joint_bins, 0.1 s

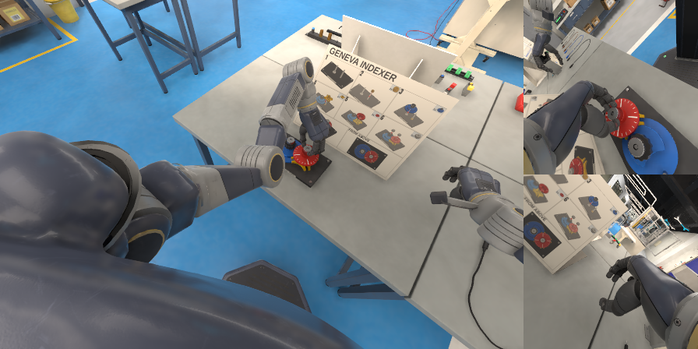R joints 71 85 -118 103 9 -35 82, 550 -328 136, 34 -9 -94, 94 2 34, 43, tips 15 18 124, 24 76 125, 6 76 125, -10 40 66, -22 39 60. L joints -14 59 28 39 9 -111 -114, 550 72 94, 0 0 -100, 48 88 0, 21, tips 14 -28 124, 24 -64 125, 6 -64 125, -10 -43 56, -22 -41 51. Torso joints 596. Camera 95 27 661, 45 22 -87, 43 -90 0

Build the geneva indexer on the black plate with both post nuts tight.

128 128 128 128 128 128 128 115 128 128 128 128 128 128 128 128 128 128 128 128 128 128 128 128 128 129 129 128 129 130 55 128 131 128 128 126 128 128 126 128 128 128 128 128 128 128 128
